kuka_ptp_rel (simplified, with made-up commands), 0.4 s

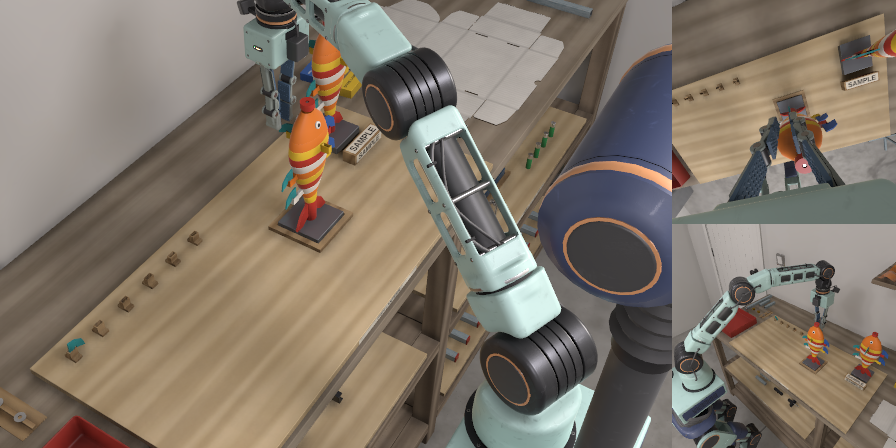R joints 21 43 -10 49 8 87 -25, 600 -263 261, 3 1 -100, -5 -100 -1, 20. Torso joints 354. Base. Camera -89 658 1121, 38 -61 -70, -85 -53 0

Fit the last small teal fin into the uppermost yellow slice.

PTP_REL {A1 -6.94, A2 1.48, A3 -1.76, A4 0.82, A5 1.00, A6 1.19, A7 18.79}
